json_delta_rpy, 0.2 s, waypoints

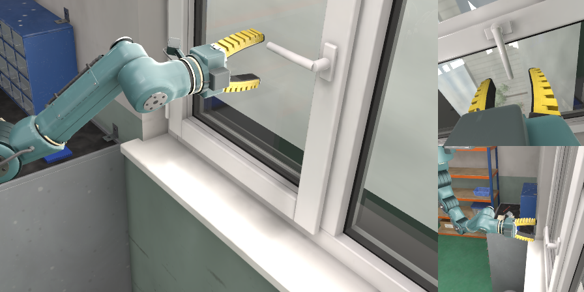R 573 -253 1462, 100 -4 0, 0 0 -100, 67. Base. Camera -72 -939 1857, 54 65 -53, 79 -62 4

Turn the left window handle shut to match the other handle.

{"arm": {"position": {"x": 67.0, "y": 2.8, "z": -13.4}, "rotation": {"roll": 0.0, "pitch": 0.2, "yaw": 2.8}}, "base": {"forward": 0.0, "left": 0.2, "turn_left": 0.0}}
